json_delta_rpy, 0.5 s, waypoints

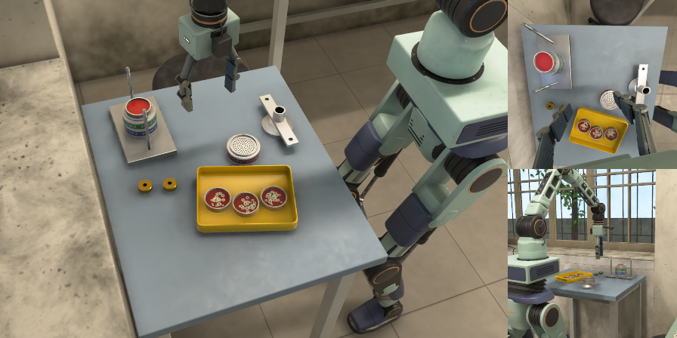R 517 -91 162, 1 -1 -100, -95 -31 -1, 92. Base. Camera 733 699 929, -24 -58 -78, -95 32 5

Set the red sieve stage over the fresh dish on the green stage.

{"arm": {"position": {"x": -65.6, "y": 40.1, "z": -72.3}, "rotation": {"roll": 0.4, "pitch": 0.3, "yaw": 0.2}}, "base": {"forward": -0.1, "left": 0.1, "turn_left": 0.0}}
